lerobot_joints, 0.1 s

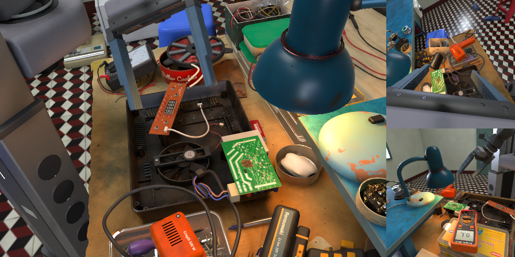R joints 71 9 144 -85 36 -9, 17 -373 240, -45 -50 -74, -34 86 -38, 128. Torso joints 670. Camera -323 -656 562, 59 43 -68, 52 -85 -9
{"j1.pos": 71.2, "j2.pos": 8.5, "j3.pos": 144.0, "j4.pos": -85.3, "j5.pos": 36.3, "j6.pos": -8.9, "grip.pos": 100, "t1.pos": 670.5}

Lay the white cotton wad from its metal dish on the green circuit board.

{"j1.pos": 71.2, "j2.pos": 8.5, "j3.pos": 144.0, "j4.pos": -85.3, "j5.pos": 36.3, "j6.pos": -8.9, "grip.pos": 100, "t1.pos": 670.5}
